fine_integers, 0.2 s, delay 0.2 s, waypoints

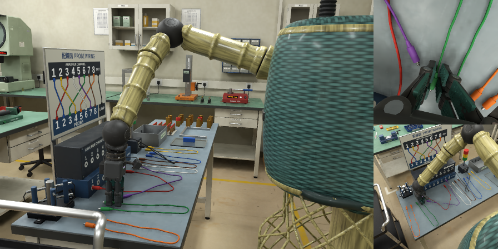R 667 109 19, 5 1 -100, -19 98 0, 12. Base. Camera 256 945 492, 19 -95 -22, -98 -21 3
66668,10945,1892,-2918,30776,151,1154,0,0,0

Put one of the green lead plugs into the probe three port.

66917,10519,4599,-2910,30813,142,0,2,0,3
